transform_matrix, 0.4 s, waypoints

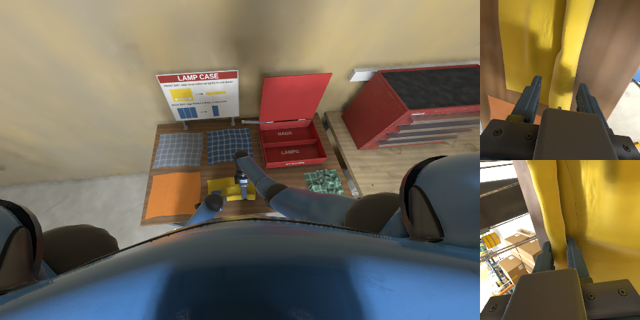R 326 -53 28, -69 0 -72, 72 0 -69, 23. L 313 86 44, 30 0 -95, -95 0 -30, 54. Base. Head -6 63. Camera 93 -6 920, 45 -5 -89, -10 -99 0
right matrix: -0.001 0.722 -0.692 0.326 1.000 0.003 0.001 -0.053 0.003 -0.692 -0.722 0.028; gripper: 0.023
left matrix: 0.004 -0.954 0.299 0.313 -1.000 -0.003 0.005 0.086 -0.004 -0.299 -0.954 0.044; gripper: 0.054
base: 0.000 0.000 0.000
head: -0.102 1.098

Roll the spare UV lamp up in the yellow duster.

right matrix: -0.001 0.722 -0.692 0.326 1.000 0.003 0.002 -0.053 0.003 -0.692 -0.722 0.028; gripper: 0.019
left matrix: 0.006 -0.828 0.561 0.311 -1.000 -0.002 0.008 0.087 -0.006 -0.561 -0.828 0.035; gripper: 0.050
